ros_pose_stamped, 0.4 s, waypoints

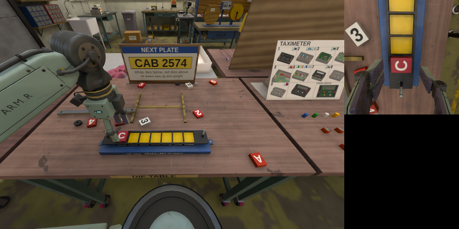R 494 184 96, 0 0 -100, -100 -1 0, 64. Base. Head 0 45. Camera 238 0 420, 71 0 -71, 0 -100 0
pose: {position: {x: 0.4942, y: 0.1840, z: 0.0963}, orientation: {x: -0.711, y: 0.704, z: 0.000, w: 0.002}}
gripper: {position: 0.0643}
base: {forward: 0.0000, left: 0.0000, turn_left: 0.000}
head: {pan: -0.002, tilt: 0.783}

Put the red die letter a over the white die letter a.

pose: {position: {x: 0.4735, y: 0.0418, z: 0.1179}, orientation: {x: -0.718, y: 0.696, z: 0.001, w: 0.004}}
base: {forward: 0.0000, left: -0.0001, turn_left: 0.000}
